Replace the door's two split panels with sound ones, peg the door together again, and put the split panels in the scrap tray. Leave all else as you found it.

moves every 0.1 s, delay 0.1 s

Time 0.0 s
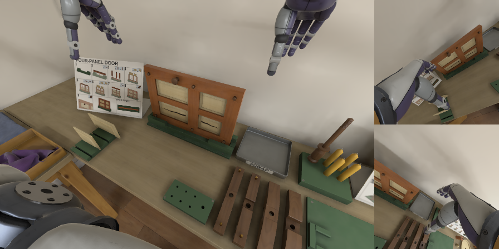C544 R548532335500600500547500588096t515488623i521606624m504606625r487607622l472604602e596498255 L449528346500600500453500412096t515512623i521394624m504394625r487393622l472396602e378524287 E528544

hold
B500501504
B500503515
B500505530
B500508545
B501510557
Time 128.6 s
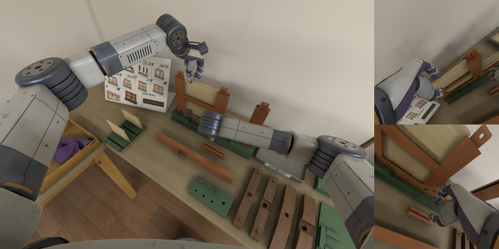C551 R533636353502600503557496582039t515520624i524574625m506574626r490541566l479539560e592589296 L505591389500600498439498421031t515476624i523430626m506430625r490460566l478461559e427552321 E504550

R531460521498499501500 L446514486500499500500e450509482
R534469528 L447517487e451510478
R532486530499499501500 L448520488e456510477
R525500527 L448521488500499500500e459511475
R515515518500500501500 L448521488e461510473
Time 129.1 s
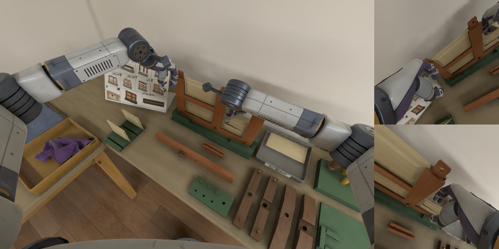C551 R548621365501600500555499583038t515520624i524573625m506574625r490541566l479539560e602578296 L478599382500600499440499420031t515476624i524430626m506430625r490460566l478461559e402555312 E504550

R506524508 L449521488500499500500e465509473
R502530502 L448523488e467506472
R500526501 L449523488499499500500
R500520500 L450524489
R500511500 L450525489500499500500
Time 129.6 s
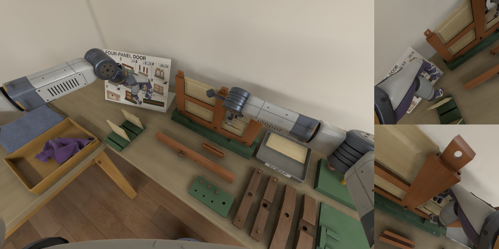C551 R551633368500600500556500583038t515520624i524573625m506574625r490541566l479539560e602581294 L452609376500600499442499419031t515476624i524430626m506430625r490460566l478461559e384559297 E504550

R500505500 L451526489
L451528488500499500500
L454531489500499500500
L456534490500499500500
L462538492500499500500
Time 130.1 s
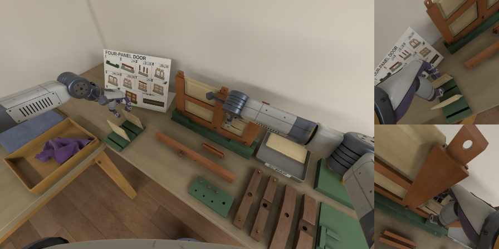C551 R551635368500600501556500583038t515520624i524573625m506574625r490541566l479539560e602583294 L428624371500600499443499418031t515476624i524430626m506430625r490460566l478461559e373562283 E504550

L469542493500499500500e495506489
L480543495500499500500
R500500500 L492538498
L498534499
L500527500
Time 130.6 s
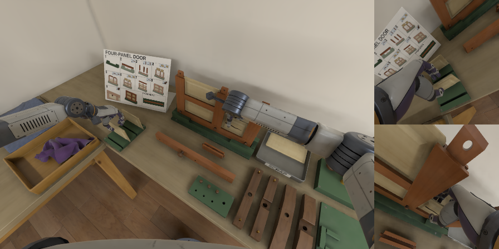C551 R551635368500600501556500583038t515520624i524573625m506574625r490541566l479539560e602583294 L417644368500600499444499417031t515476624i524430626m506430625r490460566l478461559e372567278 E504550

L500518500
L501510500
L500504500
hold
hold
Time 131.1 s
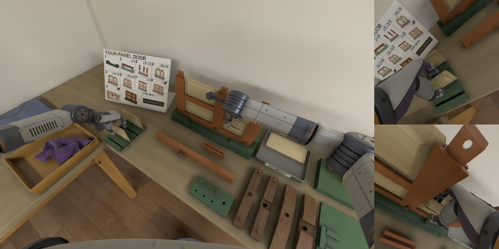C551 R551635368500600501556500583038t515520624i524573625m506574625r490541566l479539560e602583294 L417651368500600499444499417031t515476624i524430626m506430625r490460566l478461559e373570280 E504550

L500500500
hold
Lt501486500i498507500m498507501
Lt502485500m498508501
Lt502486499i499507500m498509500
Li499507500m500510498
Lt500496500i499508499m501511497
Lt500494499i499509498m501511496
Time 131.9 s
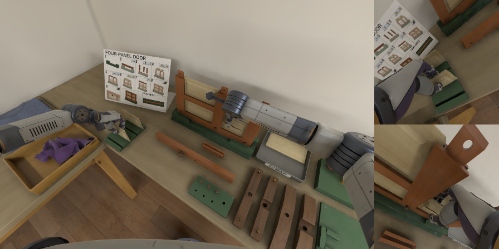C551 R551635368500600501556500583038t515520624i524573625m506574625r490541566l479539560e602583294 L417651368500600499444499417008t517462624i522439626m504439626r490460566l478461559e373570280 E504550

Lt500489498i499510498m501512495
Lt500484495i500510497m500512494
Lt500479492i500511496
Lt500477492i499514494
Lt500475491
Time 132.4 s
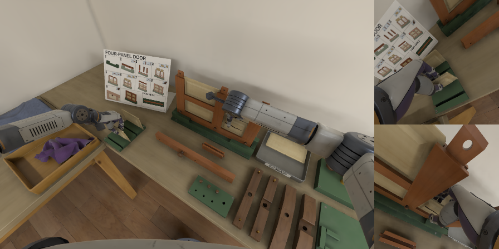C551 R551635368500600501556500583038t515520624i524573625m506574625r490541566l479539560e602583294 L417651368500600499444499417005t516465626i522444626m503445625r490460566l478461559e373570280 E504550

hold
hold
Rt501514501i498493501m498493502
Rt501515501i499493501
Rt502517500i499493501m498492501
Rt501511499i499493500m500490499
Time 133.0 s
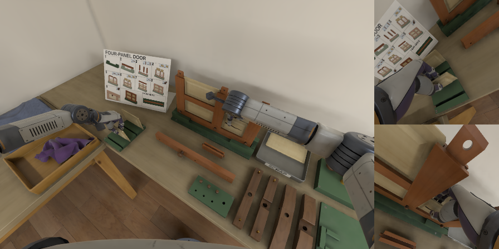C551 R551635368500600501556500583020t516532625i522567626m504568627r490541566l479539560e602583294 L417651368500600499444499417005t515464626i521445626m503445625r490460566l478461559e373570280 E504550

Rt501507499i499492500m500489498
Rt501509498i499490499m500489497
Rt501511496i499490498m500488496
Rt500514495i499488496m501488495
Ri499487495m501488494
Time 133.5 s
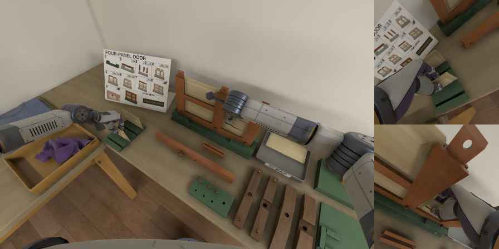C551 R551635368500600501556500583006t516537625i521558626m503558626r490541566l479539560e602583294 L417651368500600499444500417005t515464626i521445626m503445625r490460566l478461559e373570280 E504550

Rt500518493
Rt500521492
Rt500524491
hold
R500494500 L500494500
R500485500 L500484500
R500471500 L504469500
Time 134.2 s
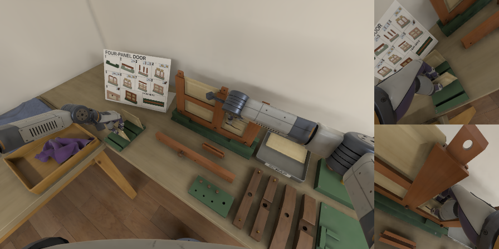C551 R551634368500600500556500583005t516537625i521557626m503557626r490541566l479539560e602582294 L417650368500600499444499417005t515465626i521445626m503445625r490460566l478461559e373570280 E504550

R500460499 L512458499
R500451499e504479506 L523452499
R500449500e503477507 L533453499
R500449500e501476508 L540457499
R500449500e500477508 L544461499499500500500
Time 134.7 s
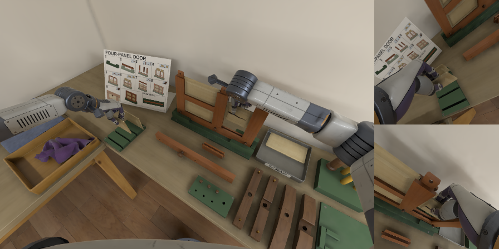C551 R551614368500600501556499583005t516537625i521557626m503557626r490541566l479539560e604574297 L425631368500600500444500417005t515464626i521445626m503445625r490460566l478461559e371564279 E504550

R500448500e499476508 L546462499e510490519
R500449500e497476508 L547464498
R500449500e497476507 L549465498499500501500
R500450500e495473508 L549467498
R501455500e499467505 L550468498
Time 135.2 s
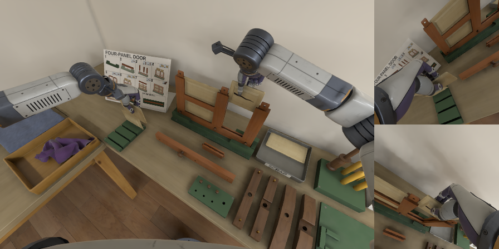C551 R551588368500600501556499583005t516537625i521557626m503557625r490541566l479539560e603563300 L448612367500600498444498417005t515464626i521445626m503445625r490460566l478461559e377559289 E504550

R504463499e503467501 L550468498
R513474497502500499500e512472494 L551469498
R525485494504500497500 L552469498
R538498492505500496500e530496478 L552470498
R546511490506500496500e537505469 L553470498
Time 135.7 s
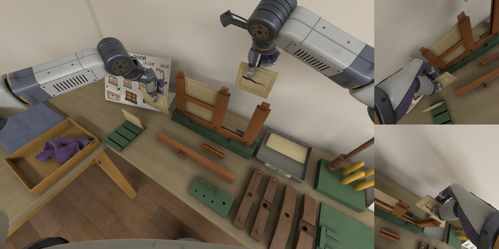C551 R556572367502600503556496583005t516537625i521557626m503557625r490541566l479539560e607549299 L474596366499600498444498417005t515464626i521445626m503445625r490460566l478461559e390555303 E504550

R548523489507500496500 L553471498499500500500
R545532488507500495500 L553471498
R540536489507501495500 L552472498
R537539490507501495500 L551473498e547480519
R536541490508500495500 L552473498500500501500
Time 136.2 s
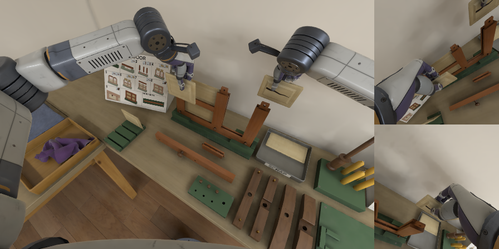C551 R578583362510598515555482582005t516537625i521557626m503557625r490541566l479539560e624555282 L500581365499600497445497417005t515464626i521445626m503445625r490460566l478461559e411548316 E504550

R536542490508500495500 L553474498
R536543490507500496500 L555476497
R535543490507501496500 L555478498
R534544491507501495500 L556482498e555484502
R532545491507500495500 L556488499500500500500e556486498
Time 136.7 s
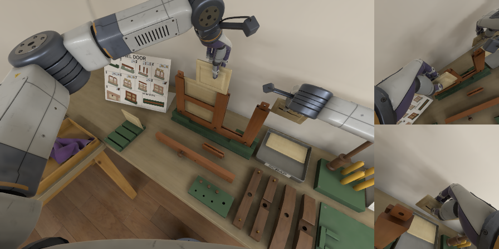C551 R597605358518595527554468578005t516537625i521557626m503557625r490541566l479539560e633562265 L528569364498600496445496417005t515464626i521445626m503445625r490460566l478461559e437539322 E504550

R531546491508500495500 L556495499e557490495
R530548491508500495500 L553503498e550487491
R527549492507501495500 L541511498e539485491
R522548493507501495500 L524516500e522492494
R514543496506500496500 L510517501500500499500e508501498
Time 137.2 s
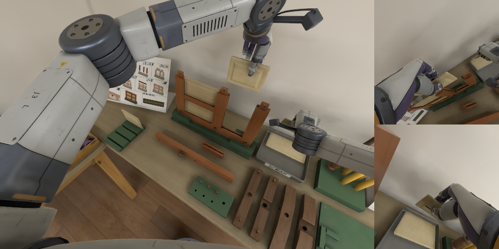C551 R613629354526589539551453573005t516537625i521557626m503557625r490541566l479539560e635568255 L554567363498600496444495417005t515464626i521445626m503445625r490460566l478461559e463532319 E504550

R507535498504500497500 L501513502
R502524499 L499508501
R500514499501500499500
R501506499
hold
